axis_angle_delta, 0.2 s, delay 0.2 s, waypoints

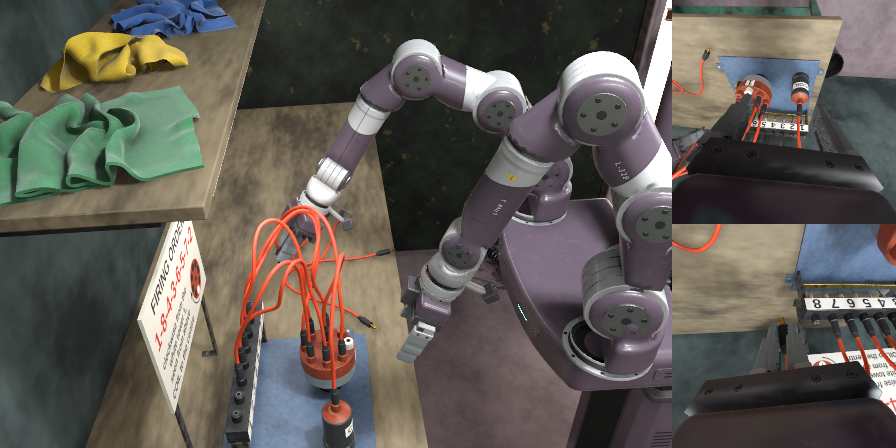R 592 -216 1031, 57 15 -81, -26 97 0, 14. L 354 96 1088, 35 -11 -93, 18 98 -4, 84. Base. Camera 452 795 1831, 1 -81 -58, -100 3 -6

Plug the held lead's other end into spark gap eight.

right position: 2.8 3.0 0.0; rotation: 0.30 -0.68 0.67 0.8; gripper: 0.0
left position: -1.1 1.3 0.9; rotation: 0.22 0.49 0.84 8.3; gripper: 9.4
base: 0.0 0.0 0.0
